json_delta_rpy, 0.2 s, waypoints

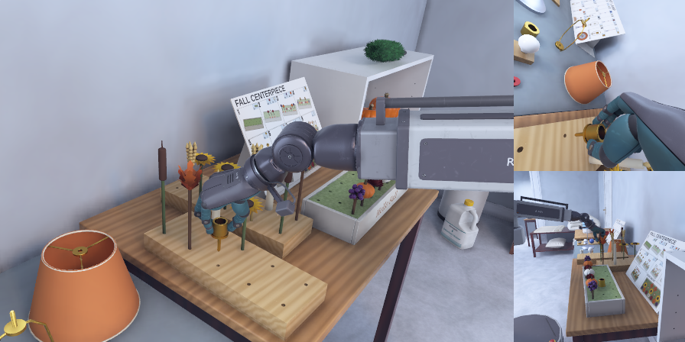R 673 -92 138, 10 -35 -93, 97 26 1, 23, tips 16 28 122, 24 66 123, 6 66 123, -8 29 68, -17 31 61. Base. Camera 509 574 579, 14 -89 -42, -98 -19 9

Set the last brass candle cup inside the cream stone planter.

{"arm": {"position": {"x": -0.8, "y": -0.7, "z": 47.0}, "rotation": {"roll": 0.0, "pitch": 0.0, "yaw": -0.1}, "grip": 0.09, "thumb": {"thumb_x": 0.0, "thumb_y": 8.1, "thumb_z": -2.0}, "index": {"index_x": -0.7, "index_y": -3.8, "index_z": -0.8}, "middle": {"middle_x": -0.1, "middle_y": -3.4, "middle_z": -1.2}, "ring": {"ring_x": -0.1, "ring_y": 0.0, "ring_z": -2.4}, "little": {"little_x": 1.0, "little_y": 0.0, "little_z": -0.7}}, "base": {"forward": -0.2, "left": 0.1, "turn_left": 0.0}}
